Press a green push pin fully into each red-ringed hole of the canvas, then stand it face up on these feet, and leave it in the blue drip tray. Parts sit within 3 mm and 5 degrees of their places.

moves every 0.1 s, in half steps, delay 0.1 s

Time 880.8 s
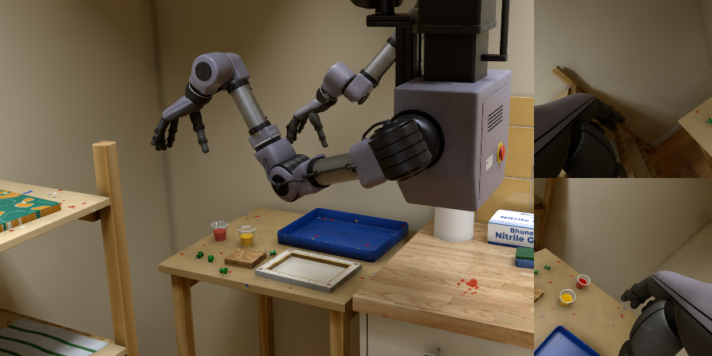C516 R528627781500600500414500551096t515488623i526605624m505606625r484606622l460602603e616533757 L448603688500600500586500449096t515512623i526395624m505394625r484394622l460398603e513618658

hold
Rm500498500
Rm500481499r501490501l500498501
Rm500456485r504458494l505476507
Rm500445462r505437467l511447495
Ri500499500m500460457r503450447l512440467
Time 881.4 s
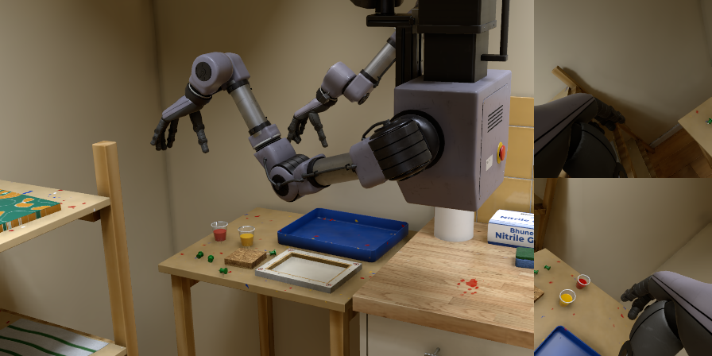C516 R528627781500600500414500551085t515488623i526605624m505571617r487576620l464586609e616533757 L448603688500600500586500449096t515512623i526395624m505394625r484394622l460398603e513618658

Rm500483470r501479458l507463454
Rr500497480l501491466
Ri500501500m500499494r500499493l499502485
Rm500500495r500500495l500501494
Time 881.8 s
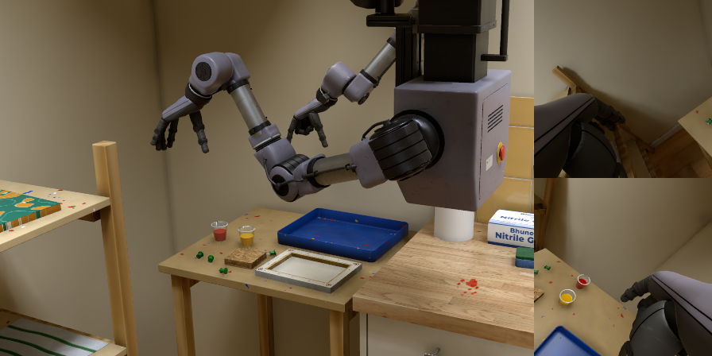C516 R528627781500600500414500551071t515488623i526604625m505543579r489540570l473537564e616533757 L448603688500600500586500449096t515512623i526395624m505394625r484394622l460398603e513618658

Lm500502500
Lm500519499r501511501l500502501
Lm500544485r504542494l505524507
Li500501500m500555462r505563467l511553495
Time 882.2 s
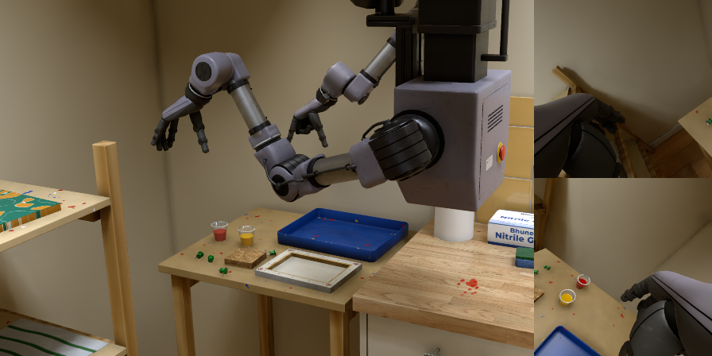C516 R528627781500600500414500551072t515488623i526605625m505543574r489540566l473538560e616533757 L448603688500600500586500449096t515512623i526395624m505407625r485402623l461400604e513618658

Lm500540457r503550448l512560467
Lm500517470r501521458l507537454
Lr500503480l501509467
Lm500501494r500501493l499498485
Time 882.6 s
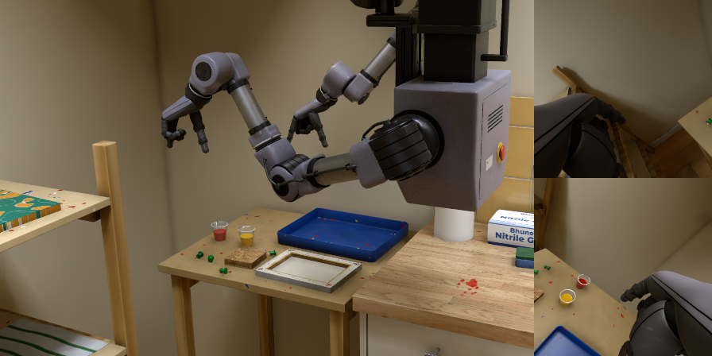C516 R528627781500600500414500551072t515488623i526605625m505543574r489540566l473538560e616533757 L448603688500600500586500449071t515512623i526396624m505456580r489460572l473464569e513618658

Li500501501m500500495r500500495l500499494
Rt500503501i500496501 L498488496502500504500t500497501i499508501
Rt500507501i499493501 L495470492507500507500t500495501
Rt500510501i499491501 L491444488513498513500l500500499
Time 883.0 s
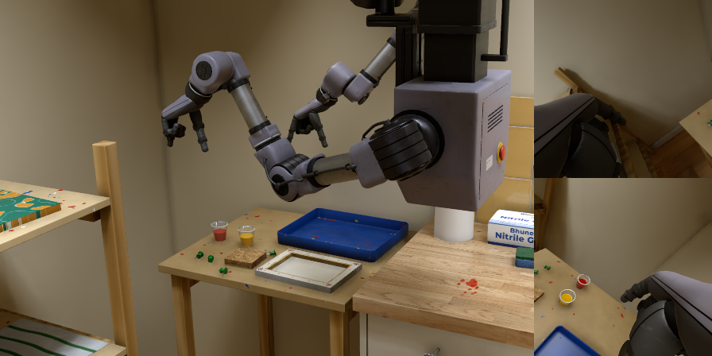C516 R528627781500600500414500551069t515489623i526602625m505543574r489540566l473538560e616533757 L448601687498600502586502449067t515511623i525401626m505457574r489460567l473462560e513618658

Rt500511500i499490500 L488420481520498522500t500496501
Rt500510500i499490500 L486412477520498524500t500497501i500502501
Rt500510500i499490500 L487416480520498524500t500497500i500500501
Rt500511500i499490500 L489432484518498521500i500499500
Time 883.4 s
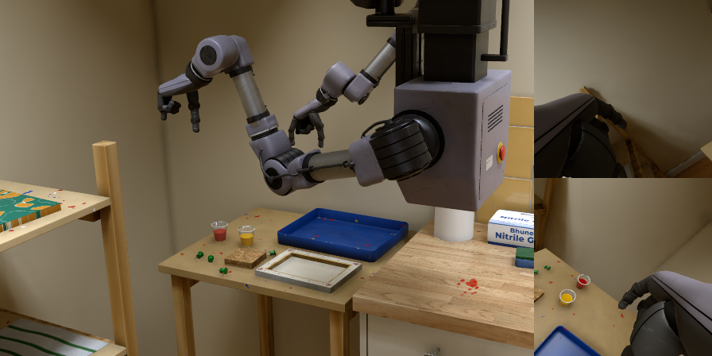C516 R528627781500600500414500551046t515504624i524588626m505543574r489540566l473538560e617533757 L444582683480597517584525452060t515505625i525404626m505457574r489460566l473462560e508612656

Rt500511500i499490500 L493452489513498513500i500499499
Rt500511500i499489500 L495472492507498507500
Rt500510500i499489500 L499488497
Rt500508500
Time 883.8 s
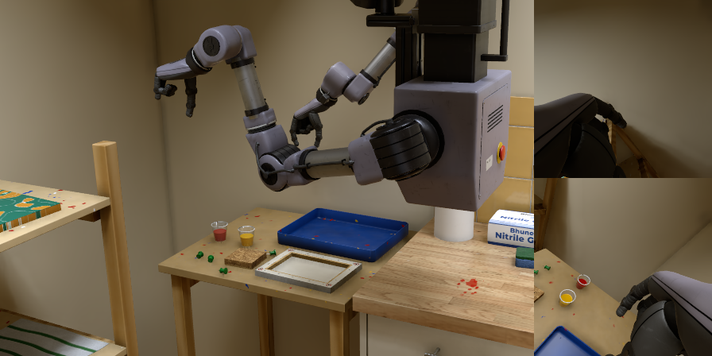C516 R528627781500600500414500551028t515516624i523576626m505543574r489540566l473538560e617533757 L443575682474594523583534455059t515504624i525404625m505457574r489460566l473462560e507610656

Rt500508500i500495500
Rt500502499i499493498
Rt500498500i500498500 B501502501
Rt500501500i500499500 B504510507
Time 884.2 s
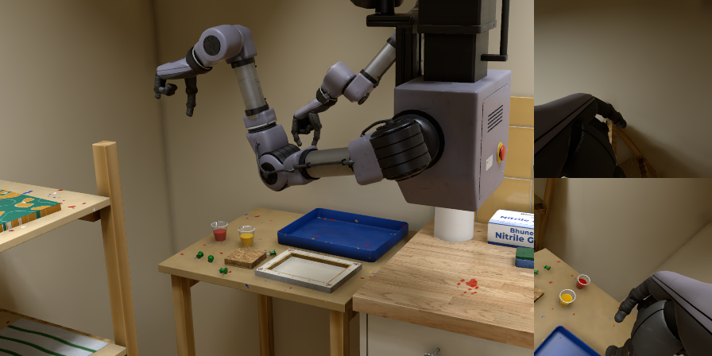C516 R528627781500600500414500551016t515524624i522566625m505543574r489540566l473538560e616533757 L443575682474594523583534455059t515504624i525403625m505457574r489460566l473462560e507610656

Rt500507499i499495499r500500499l500500499 L498500499 B508523516
Rt502525494i498478492m500500497r500500497l500500498 B513537525
Rt500500501i500501500m500501500r500501500l500500499 B516548532
Rt500494502m500500501r500500501l500500501 B518553536
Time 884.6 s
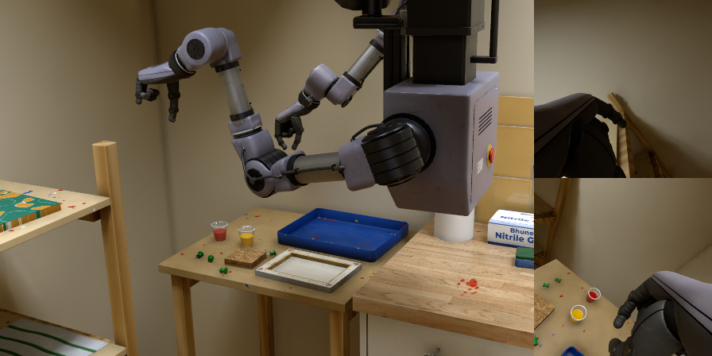C516 R506627766500600500411500545000t516537622i521554622m505544573r489540564l473538558e596533748 L428575661472594521586534461059t515504624i525403625m505457574r489460566l473462560e494610639

Ri501513504 B519556538
B519554537
B517549534
B514542528
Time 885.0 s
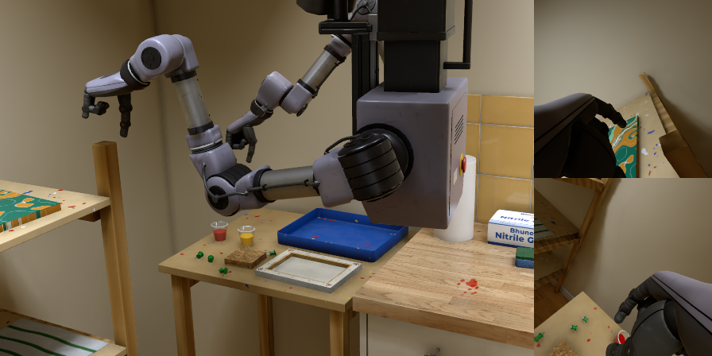C516 R473627738500600500406500535014t515526625i522567625m505544574r489540566l473538560e564532730 L407575624470594518589534471059t515504624i525403625m505457574r489460566l473462560e475610610

B510530520
B505516512
hold
hold
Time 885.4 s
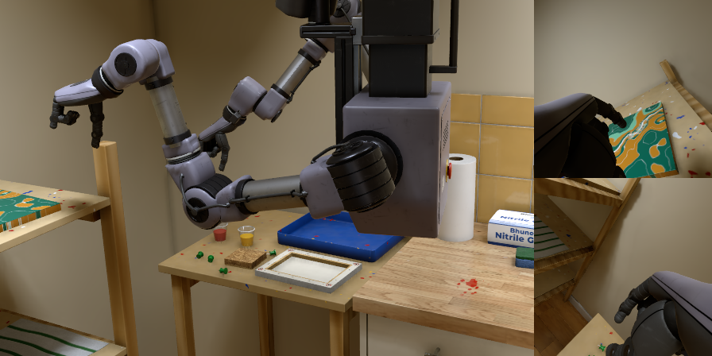C516 R462627726500600500405500531014t515526625i522567625m505544574r489540566l473538560e554532722 L401575610470594516591534475059t515504624i525403625m505457574r489460566l473462560e470610599

hold
hold
hold
hold
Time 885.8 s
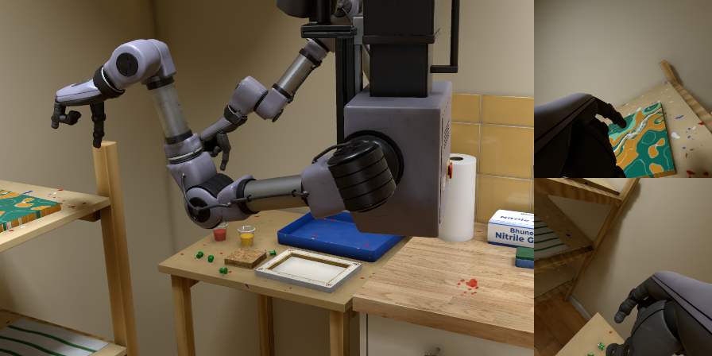C516 R462627727500600500405500531014t515526625i522567625m505544574r489540566l473538560e554533723 L402575611470594516591534475059t515504624i525403625m505457574r489460566l473462560e470610599

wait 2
R501500506502498501500
R504500512502496501500
R508502517502494501500
R512502522503492502500
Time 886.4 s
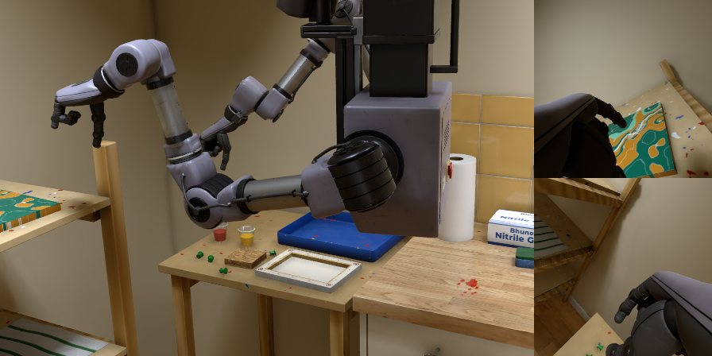C516 R463627728500600501404499529014t515526625i522567625m505544574r489540566l473538560e556534724 L402575611470594516591534475059t515504624i525403625m505457574r489460566l473462560e470610599

R514504527505490503500
R517508534507488504500
R519510538508486505500
R522514540508484505500
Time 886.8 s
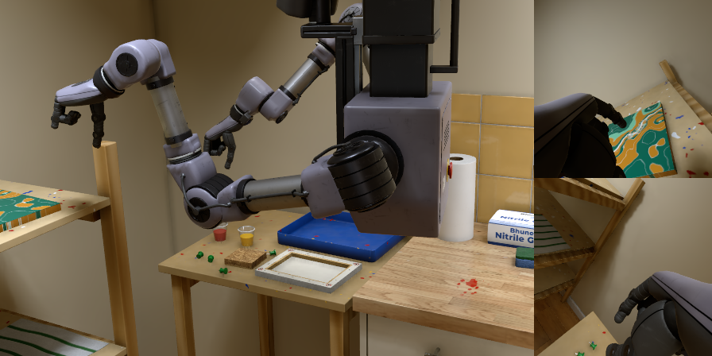C516 R466628734497600504402496522014t515526625i522567625m505544574r489540566l473538560e563540730 L402575611470594516591534475059t515504624i525403625m505457574r489460566l473462560e470610599

R524520541510482506500
R527524540510482506500
R528530541513480506500
R528536539513480506500
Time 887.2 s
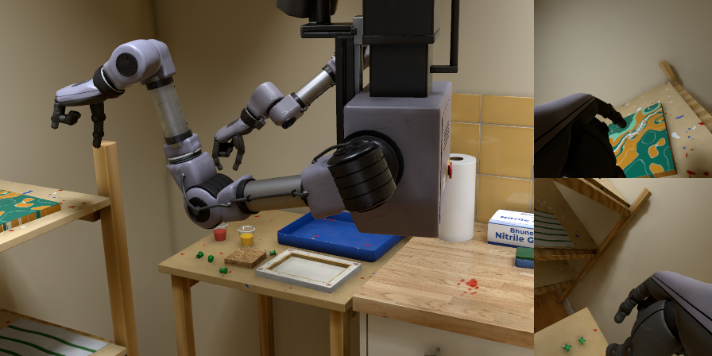C516 R471632743491599510401490508014t515526625i522567625m505544574r489540566l473538560e575554738 L402575611470594516591534475059t515504624i525403625m505457574r489460566l473462560e470610599

R528544534515478507500
R527548529515478510500
R526556523515478510500
R521560515516476508500
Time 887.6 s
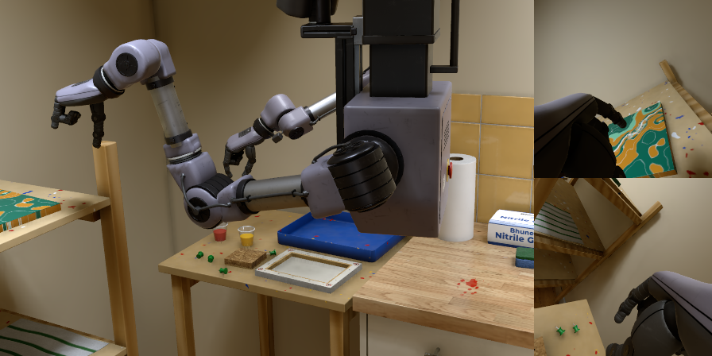C516 R477643752482596520402484489014t515526625i522567625m505544574r489540566l473538560e590583743 L402575611470594516591534475059t515504624i525403625m505457574r489460566l473462560e470610599

R518564509518476509500e535614489
R513566501518478509500e533626478
R508570491518478509500
R501568484519476512500
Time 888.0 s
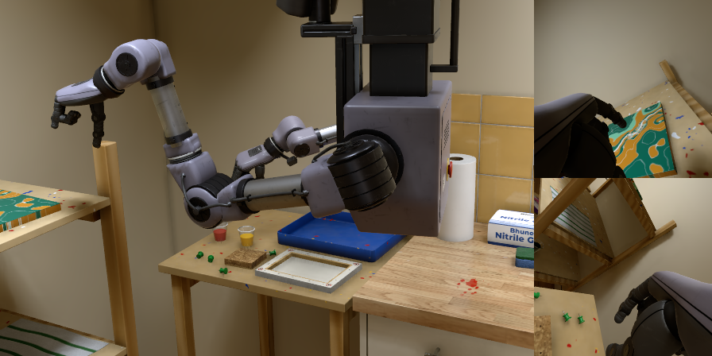C516 R480657753471592528407480469014t515526625i522567625m505543574r489540566l473538560e597610738 L402575611470594516591534475059t515504624i525403625m505457574r489460566l473462560e470610599

R494564475519478512500
R490562468517478511500
R485562460517478511500
R483554456518480513500
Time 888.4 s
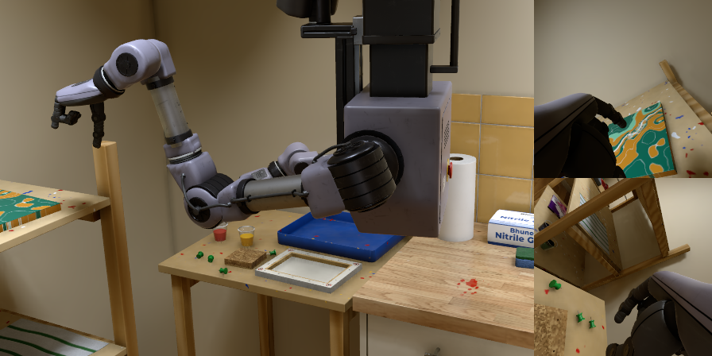C516 R478670748460585533414478453014t515526625i522567625m505543574r489540566l473538560e597628730 L402575611470594516591534475059t515504624i525403625m505457574r489460566l473462560e470610599

R479548451516482512500
R476540452514484511500
R473534453514484511500
R475530454514486511500
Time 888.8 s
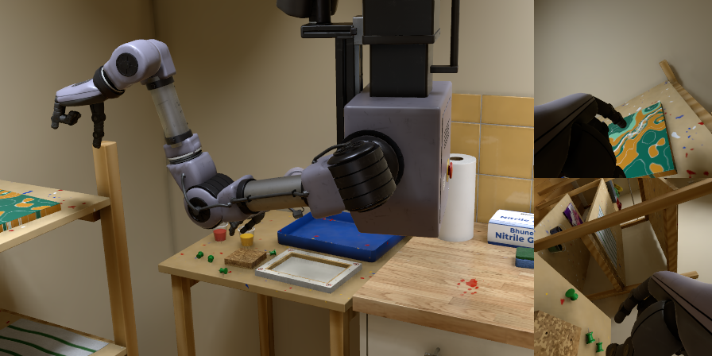C516 R473680738447577537424477439014t515526625i522567625m505543574r489540566l473538560e594647716 L402575611470594516591534475059t515504624i525403625m505457574r489460566l473462560e470610599

R476524455513486510500
R479518458509488508500
R479514466506492509500
R482510472506494509500
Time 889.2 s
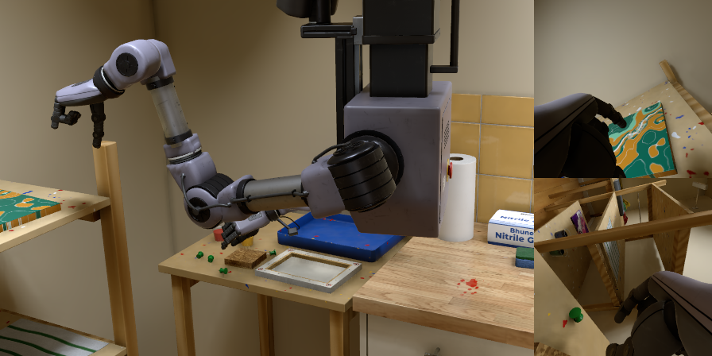C516 R467685728438569538433477430014t515526625i522567625m505544574r489540566l473538560e590657705 L402575611470594516591534475059t515504624i525403625m505457574r489460566l473462560e470610599

R488506478506494506500
R492504486503496502500
hold
hold
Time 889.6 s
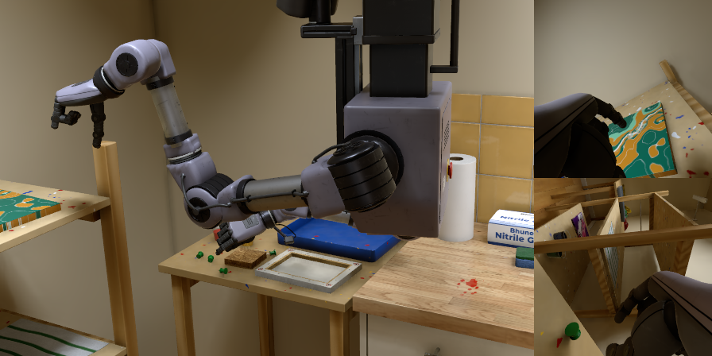C516 R464686723433564538436477426014t515526625i522567625m505544574r489540566l473538560e587661699 L402575611470594516591534475059t515504624i525403625m505457574r489460566l473462560e470610599

hold
hold
R498522499
R498546499
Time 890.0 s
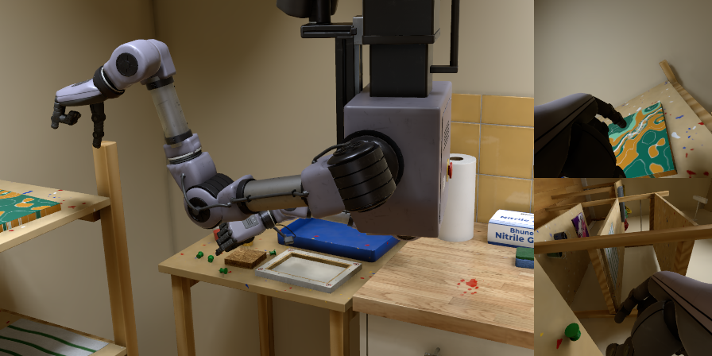C516 R464687723433564538436477426014t515526625i522567625m505544574r489540566l473538560e587661699 L402575611470594516591534475059t515504624i525403625m505457574r489460566l473462560e470610599

R499552497499498502500
R500544500
R501524503500500500500
R500510500
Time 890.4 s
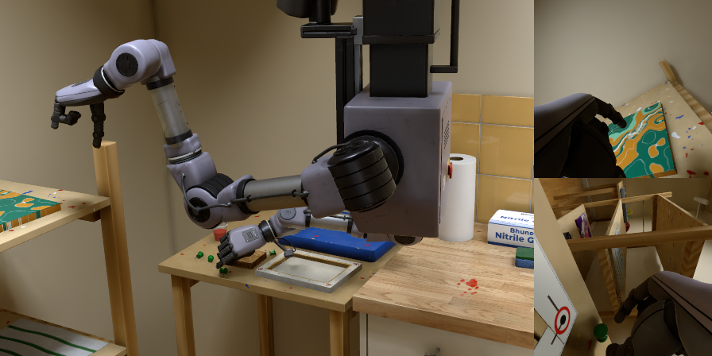C516 R464697723433564537437477426014t515526625i522567625m505543574r489540566l473538560e586663696 L402575611470594516591534475059t515504624i525403625m505457574r489460566l473462560e470610599

hold
hold
R500510500t500503500i500499500
R500520500501502498500t500505499i500498499
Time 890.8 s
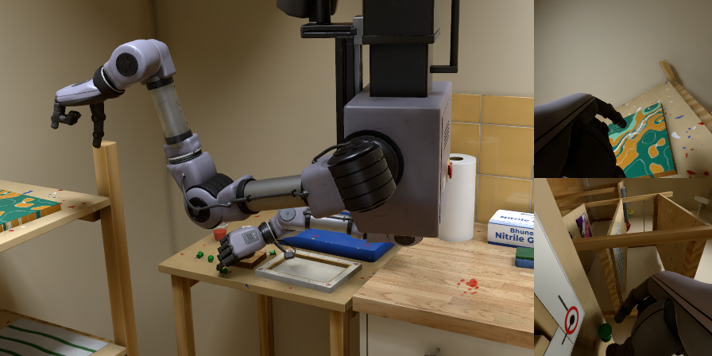C516 R464698723433564537437477426014t515526625i522567625m505543574r489540566l473538560e585664695 L402575611470594516591534475059t515504624i525403625m505457574r489460566l473462560e470610599

R500518500t500512497i499490497m500500498r500500498l500500498
R500512500t499500500i500498500m500500499r500501500l500500499
R499504502t500505499i500496499r500500499
Rt501511497i499491497m500500497r500500497l500500498
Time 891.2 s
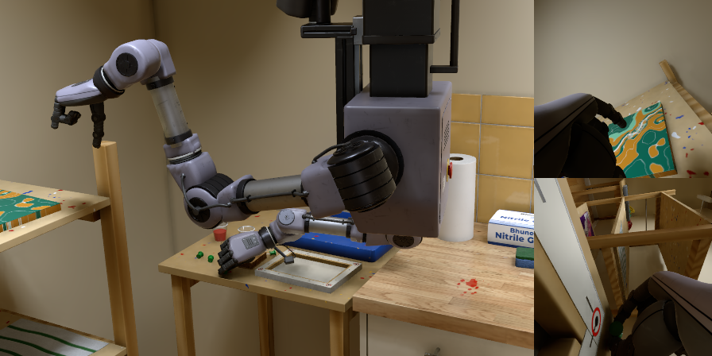C516 R464701723433564538436478426004t515534623i522562624m505544573r489540565l473538559e585664694 L402575611470594516591534475059t515504624i525403625m505457574r489460566l473462560e470610599

Rt500495501i500503501m500500501r500500501l500500501
Rt500491502r500500502
Rt500493502i500507502
Rt501503500i500497500m500501500r500500499
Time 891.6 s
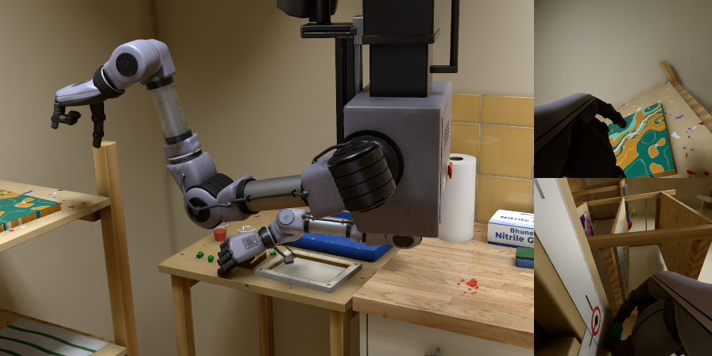C516 R464701723433564538436478426007t514532624i522564625m505543574r489540566l473538559e584665694 L402575611470594516591534475059t515504624i525403625m505457574r489460566l473462560e470610599

Rt502511497i499490497m500500497r500500497l500500498
Rt503517495i499484494
Rt502513496i499488496m500500497r500500497l500500497
R500500500t501506498i500494498m500500497r500500497
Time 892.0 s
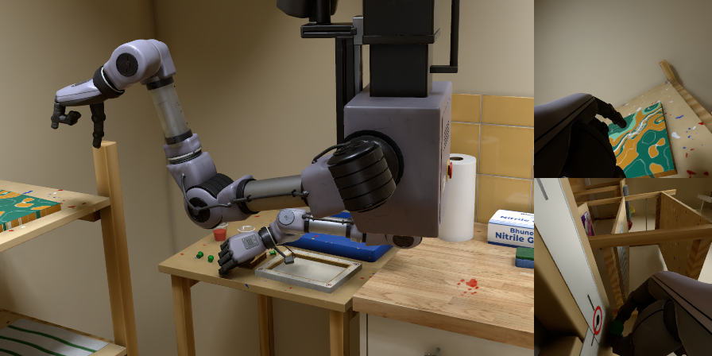C516 R464701723434564538436478426000t515538622i521558624m505544571r489540563l473538558e585665694 L402575611470594516591534475059t515504624i525403625m505457574r489460566l473462560e470610599

Rm500500497l500500498
R500494500t502506498i500493497m500500497r500500497l500500498
R500486500m500500497l500500498
R500476500t502507498m500500497r500501497l500501498
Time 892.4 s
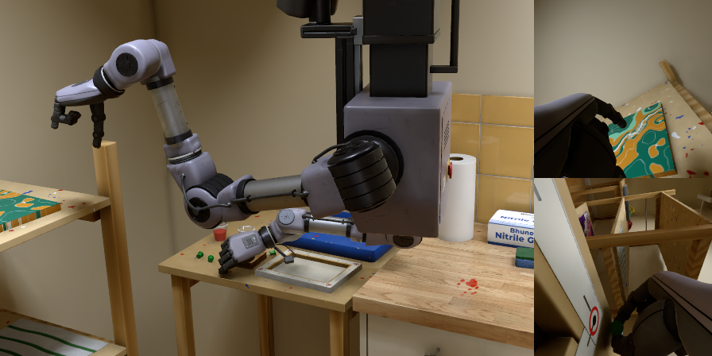C516 R464700723434564538436478426000t515538623i521558624m505544567r489540559l473538555e585664694 L402575611470594516591534475059t515504624i525403625m505457574r489460566l473462560e470610599

R500468500
R500476500m500500497r500501498l500501498
R500490500
R500498500
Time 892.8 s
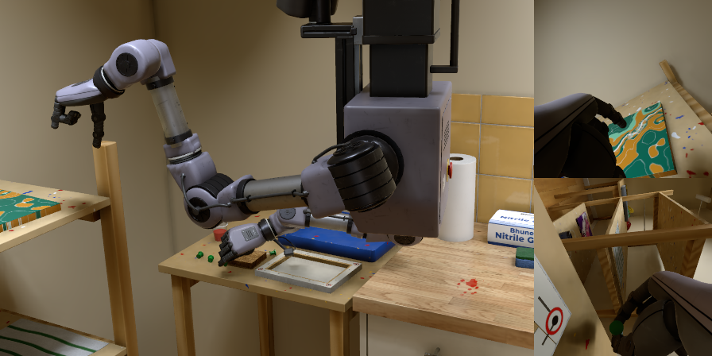C516 R464695723434565538436478426000t515538623i521558624m505544564r488541557l473539552e586664695 L402575611470594516591534475059t515504624i525403625m505457574r489460566l473462560e470610599

Rm500501499r500501499l500501499
hold
R504486498498500496500
R512470496495498490500
R529468487487494475500
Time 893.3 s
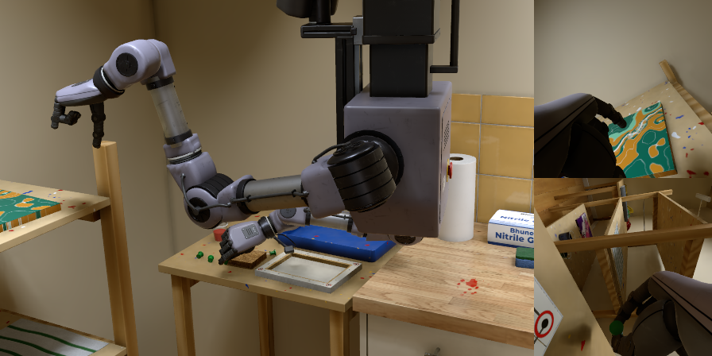C516 R465692723436568536436479426000t515538623i521558624m505545563r488542556l472540551e587662697 L402575611470594516591534475059t515504624i525403625m505457574r489460566l473462560e470610599

R547474477478492460500
R557482472474494451500t502508498i499492498r500501500l500501499
R563490471473494448500t502510497i499490497
R567492469472494447500t502511496i499488495
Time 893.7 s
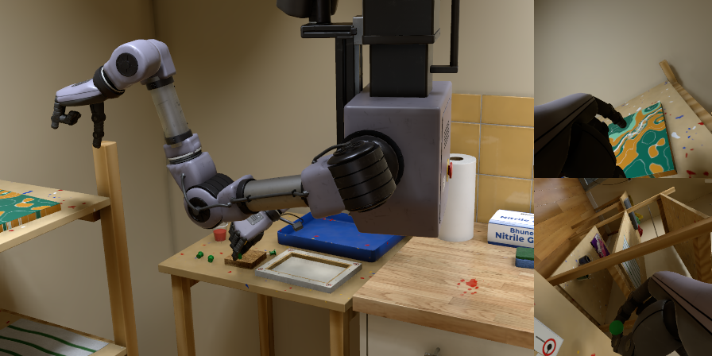C516 R476689717457588522434486426000t515539623i521558624m505545563r488543556l472540551e589658705 L402575611470594516591534475059t515504624i525403625m505457574r489460566l473462560e470610599

R566494470473496448500t502511496
R567494469474496446500t503512496i499487495
R568494467474496446500
R568496467473498448500
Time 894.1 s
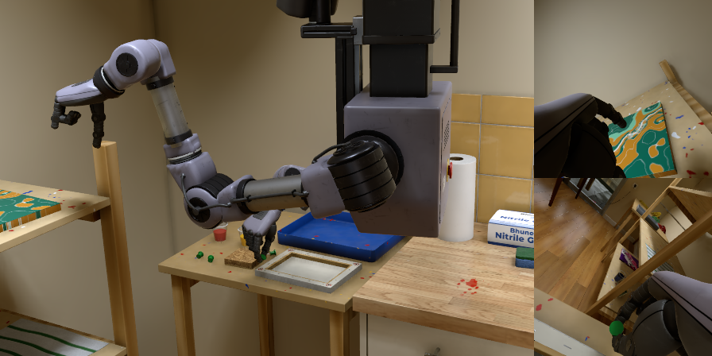C516 R494688709498600501433500426000t514539623i521558624m505545563r488543556l472541550e588651714 L402575611470594516591534475059t515504624i525403625m505457574r489460566l473462560e470610599

R572498467473498448500
R572502467474498451500
R573506466474498451500
R575514467478498456500
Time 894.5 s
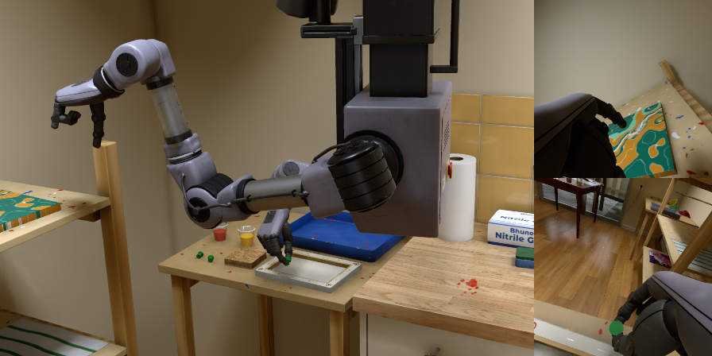C516 R509688702531594485435509424000t514539623i521558624m505545563r488543556l472541550e587649716 L402575611470594516591534475059t515504624i525403625m505457574r489460566l473462560e470610599

R573524466480498464500
R562524468486500477500
R547520473493500489500t503509497i499490496
R528512485t503504499i499495498
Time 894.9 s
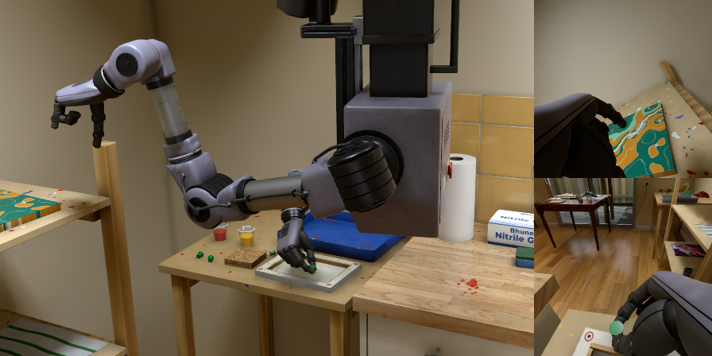C516 R526692694551582474439514422000t514539623i521558624m505545563r488543556l472541550e594649714 L402575611470594516591534475059t515504624i525403625m505457574r489460566l473462560e470610599

Rt503503500
Rl500500501
Rt502505499i500495499m500500501
Rr500499501l500499501
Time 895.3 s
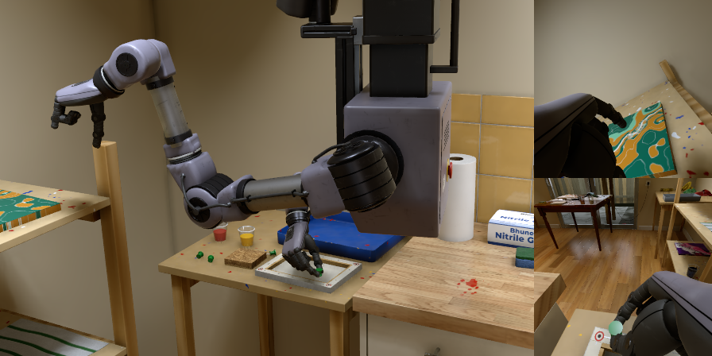C516 R527693693551582474439514422000t516537624i521558624m505545563r488543556l472541551e595649714 L402575611470594516591534475059t515504624i525403625m505457574r489460566l473462560e470610599

R510502492502500501500
R524504484
R529506480502500501500
R524506484502500501500
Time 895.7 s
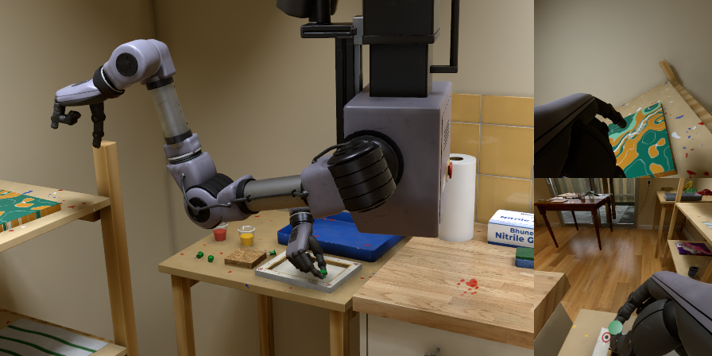C516 R531694690551582475439515422000t516538624i521559625m505545563r488542557l472540552e600646714 L402575611470594516591534475059t515504624i525403625m505457574r489460566l473462560e470610599

R512506491t501506498i500494498
R505506496
R501508498
R500510500
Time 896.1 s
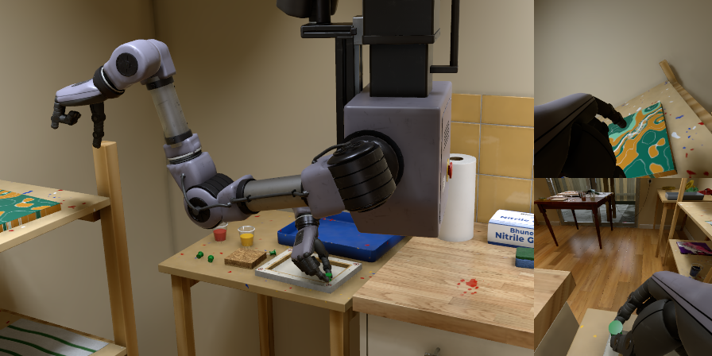C516 R533695689551583475439515422000t515538624i521559625m505545563r488542557l472540552e602646714 L402575611470594516591534475059t515504624i525403625m505457574r489460566l473462560e470610599

R500510500
R500508500
R500510500t500507498i499492497
R502510501t500508498i499491497
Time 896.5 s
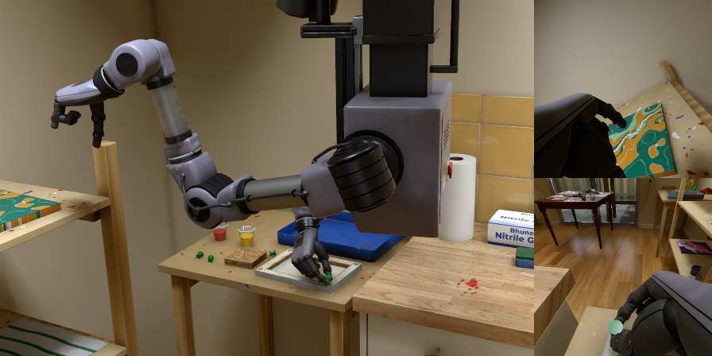C516 R533696689551583475439515422000t516538624i521558625m505545563r488542557l472540552e601647713 L402575611470594516591534475059t515504624i525403625m505457574r489460566l473462560e470610599

R503508499t500510497i499489496m500500499r500501499l500500499
Rt501512496i499488496
R502504501t502514495i499487495
R502500501t502515494i499486494
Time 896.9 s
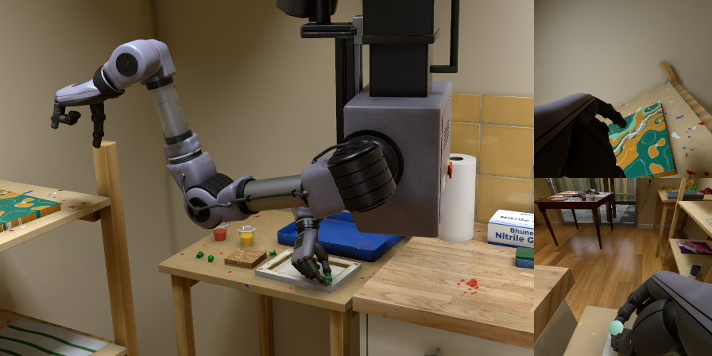C516 R533697689551583475439514422000t515539623i521558625m505545563r488543556l472540551e601648712 L402575611470594516591534475059t515504624i525403625m505457574r489460566l473462560e470610599

Rl500501500
Rt503514495
Ri499485494
hold
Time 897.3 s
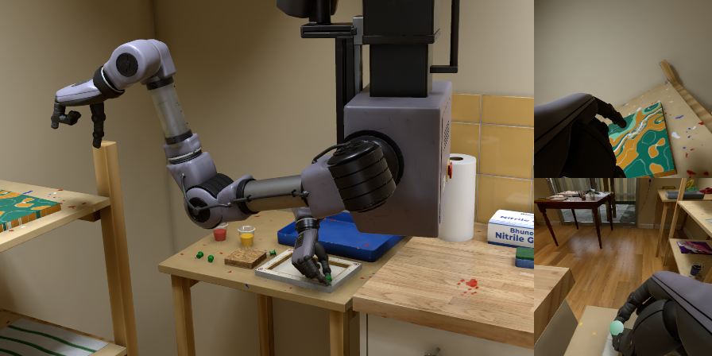C516 R533697689551583475439515422000t514540623i521558625m505545563r488543556l472541551e601648712 L402575611470594516591534475059t515504624i525403625m505457574r489460566l473462560e470610599

R500500500t504512496i499487495
Rt502505498i500494498
Rt499500500i500500499
Rt500499500i500501500
hold
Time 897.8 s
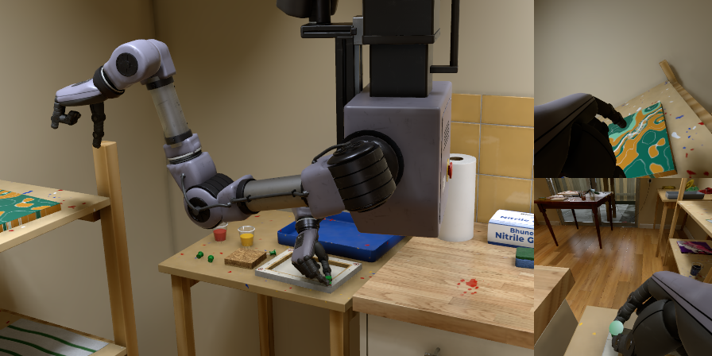C516 R533697689551583475439515422000t514539623i521559625m505545563r488543556l472541551e601647712 L402575611470594516591534475059t515504624i525403625m505457574r489460566l473462560e470610599

Rt500499500i500501500
Rt500498500i500501500
Rt500492500i500506500m500500502r500499502l500499501
Rt501488500i501509500m500499506r500499505l500499504
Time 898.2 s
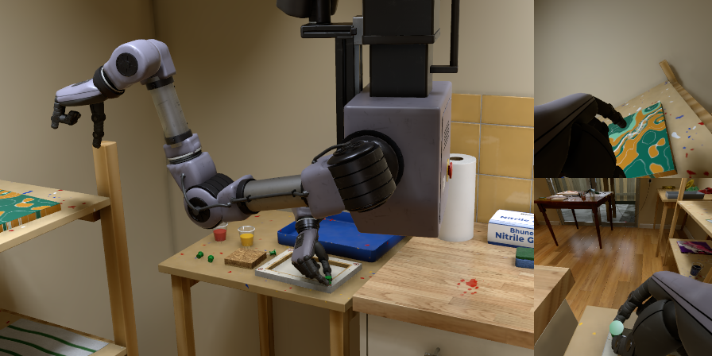C516 R533697689551583476439515422001t513537623i522561625m505545563r488543556l472541551e601647712 L402575611470594516591534475059t515504624i525403625m505457574r489460566l473462560e470610599

Rt501491501m500498507r500499505l500499504
Rt501495501i500502501m500499507r500499505l500499505
R500496500m500500505r500499505l500499504
R500492500m500501504r500499504l500499504
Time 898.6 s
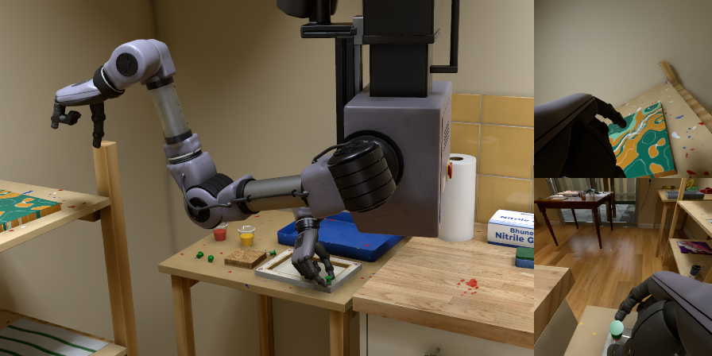C516 R533697689551583476439515422015t514526624i522568626m505543572r489541563l473539557e602647713 L402575611470594516591534475059t515504624i525403625m505457574r489460566l473462560e470610599

R500482500r500499503l500499502
R500472500l500499501
R494468506500502500500
R485468509501504498500
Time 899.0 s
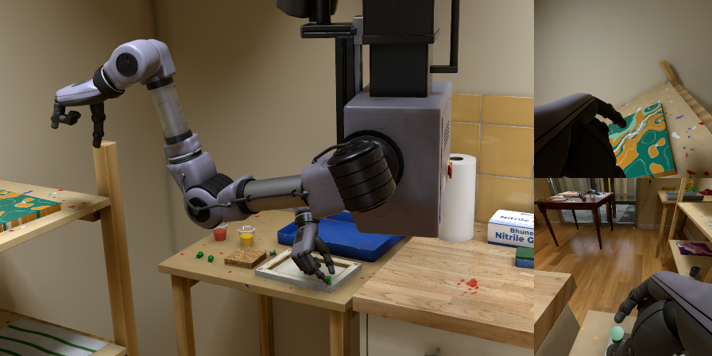C516 R533692689551583476439515422015t515526624i522567626m505544574r489540566l473538559e602644716 L402575611470594516591534475059t515504624i525403625m505457574r489460566l473462560e470610599

R462472523502514497500
R436484542500526496500
R416492559500536496500
R409496566501542498500
